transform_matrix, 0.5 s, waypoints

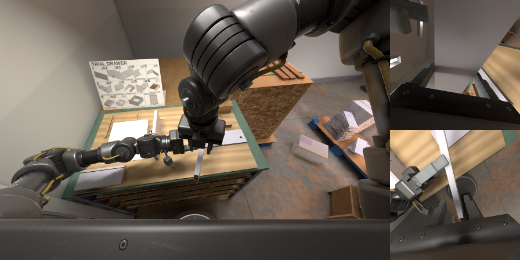R 329 -17 1160, 0 0 -100, -20 -98 0, 42. L 414 -26 1083, 15 -99 -1, 0 1 -100, 90. Base. Head 0 52. Camera 125 0 1515, 61 0 -79, 0 -100 0
right matrix: 0.979 -0.203 0.004 0.329 -0.203 -0.979 -0.003 -0.017 0.005 0.002 -1.000 1.160; gripper: 0.042
left matrix: -0.988 -0.002 0.153 0.414 -0.153 0.006 -0.988 -0.026 0.001 -1.000 -0.006 1.083; gripper: 0.090
base: 0.000 0.000 0.000
head: 0.000 0.909

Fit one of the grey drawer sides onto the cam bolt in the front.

right matrix: 0.979 -0.203 0.003 0.328 -0.203 -0.979 0.005 -0.018 0.002 -0.006 -1.000 1.102
left matrix: -0.988 -0.003 0.153 0.414 -0.153 0.004 -0.988 -0.026 0.003 -1.000 -0.005 1.083; gripper: 0.080
base: 0.000 0.000 -0.001
